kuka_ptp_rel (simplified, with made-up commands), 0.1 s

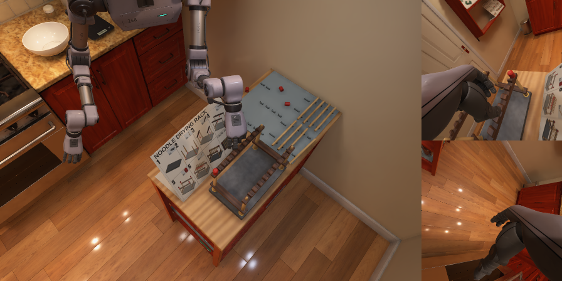R joints -17 23 97 -5 -69 0, 300 -495 46, -40 -46 -79, 91 -8 -41, 96, tips 15 -12 123, 26 105 124, 5 106 125, -16 106 122, -40 102 103. L joints 28 -11 99 -6 -88 -9, 602 193 298, 4 1 -100, -99 15 -3, 29, tips 15 -25 124, 22 -69 125, 5 -68 125, -11 -40 66, -27 -38 59. Torso joints 692. Base. Camera 1091 -29 1204, -49 14 -86, 28 96 0

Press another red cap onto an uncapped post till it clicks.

R: PTP_REL {A1 0.02, A2 0.06, A3 -0.01, A4 0.04, A5 0.00, A6 0.01}
L: PTP_REL {A1 -2.50, A2 1.49, A3 3.39, A4 -0.87, A5 -0.81, A6 2.63}
L: GRIP(28.7)
